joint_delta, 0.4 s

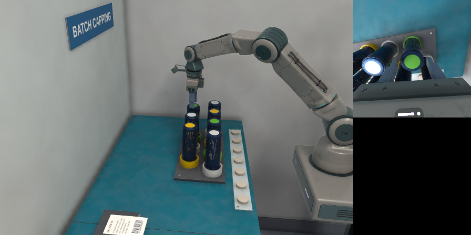R joints 6 42 -32 74 22 70 -36, 607 -253 207, 0 0 -100, -6 -100 0, 65. Torso joints 489. Base. Camera 500 1059 756, 12 -89 -43, -99 -14 0

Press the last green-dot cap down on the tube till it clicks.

R500495499496497508502461 B500500500
